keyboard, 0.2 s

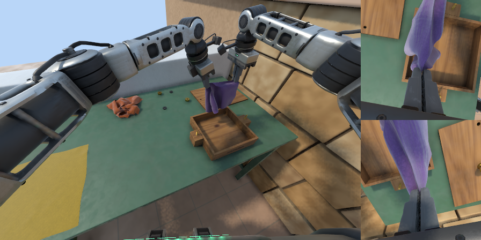R 248 276 499, 11 99 5, -32 -1 95, 3. L 109 275 447, 38 91 14, 33 0 -94, 2. Base. Head -2 48. Camera 549, 0 74 67, 100 0 0

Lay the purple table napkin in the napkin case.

R> d4 f37 w3 q1 x2 L> d2 f36 q1 x2
